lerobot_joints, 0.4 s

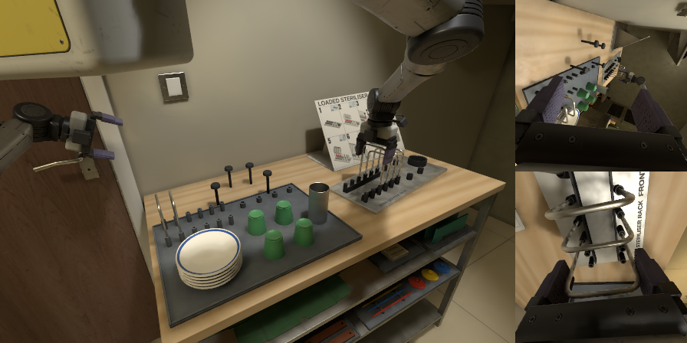R joints 61 52 -95 60 89 -57 -130, 539 -491 141, 0 1 -100, -66 -75 -1, 85. L joints -33 0 25 136 69 -72 21, 277 248 266, 65 -61 -45, 24 -39 89, 94. Torso joints 579. Base. Camera -270 -334 474, 86 25 -45, 25 -97 -6
{"right_j1.pos": 61.3, "right_j2.pos": 51.6, "right_j3.pos": -95.0, "right_j4.pos": 59.9, "right_j5.pos": 88.6, "right_j6.pos": -57.0, "right_j7.pos": -129.6, "right_grip.pos": 90, "left_j1.pos": -33.0, "left_j2.pos": -0.1, "left_j3.pos": 25.4, "left_j4.pos": 136.1, "left_j5.pos": 69.0, "left_j6.pos": -72.5, "left_j7.pos": 20.9, "left_grip.pos": 100, "t1.pos": 578.5, "forward.pos": 0.0, "left.pos": 0.0, "turn_left.pos": 0.0}

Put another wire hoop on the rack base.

{"right_j1.pos": 60.1, "right_j2.pos": 50.5, "right_j3.pos": -94.7, "right_j4.pos": 58.1, "right_j5.pos": 88.8, "right_j6.pos": -56.2, "right_j7.pos": -130.4, "right_grip.pos": 79, "left_j1.pos": -33.0, "left_j2.pos": -0.1, "left_j3.pos": 25.4, "left_j4.pos": 136.2, "left_j5.pos": 69.0, "left_j6.pos": -72.5, "left_j7.pos": 20.9, "left_grip.pos": 100, "t1.pos": 578.5, "forward.pos": 0.0, "left.pos": 0.0, "turn_left.pos": 0.0}
